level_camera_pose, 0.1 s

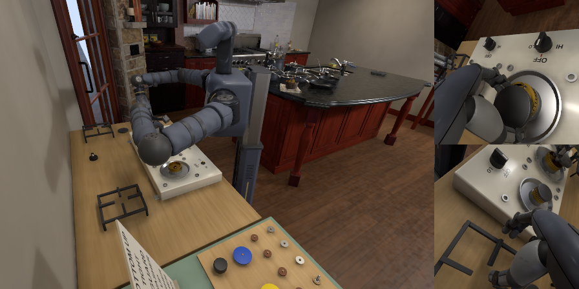R -398 563 1263, -8 99 12, 54 14 -83, 62, tips 15 8 125, 24 85 126, 7 85 125, -10 40 66, -21 40 59. L -252 540 926, 0 100 0, -21 -1 -98, 67, tips 15 -5 125, 24 -88 125, 7 -88 125, -10 -43 56, -22 -42 51. Base. Camera 645, 3 50 87, 100 -5 0
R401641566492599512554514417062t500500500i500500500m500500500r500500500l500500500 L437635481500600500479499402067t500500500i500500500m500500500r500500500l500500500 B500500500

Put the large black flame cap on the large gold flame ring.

R400641566492599512554515417062t500501500r500499500 L440635484500600500475500403053t501482500i499510500m500510499r500501500l501501500
